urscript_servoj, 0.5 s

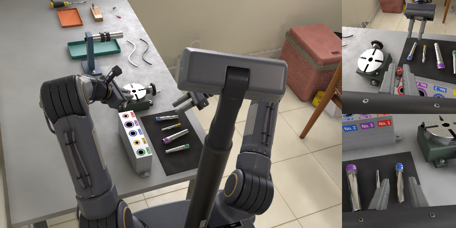R joints 21 58 8 63 29 71 61, 592 -179 65, 1 83 -56, 100 -1 0, 32. L joints -17 30 -14 100 59 37 58, 553 33 209, 38 -71 -59, -92 -29 -24, 11. Torso joints 484. Camera -427 268 1120, 66 -27 -70, -30 -95 9
servoj([0.3750, 1.0205, 0.1363, 1.1058, 0.5116, 1.2478, 1.0658]) # right
rq_move(180) # right
servoj([-0.2894, 0.5256, -0.2362, 1.7406, 1.0326, 0.6528, 1.0128]) # left
rq_move(229) # left
set_torso([0.484])

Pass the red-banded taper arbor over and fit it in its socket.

servoj([0.3742, 1.0204, 0.1360, 1.1060, 0.5107, 1.2464, 1.0648]) # right
servoj([-0.2616, 0.5892, -0.2455, 1.7465, 1.1418, 0.6273, 1.1951]) # left
rq_move(255) # left
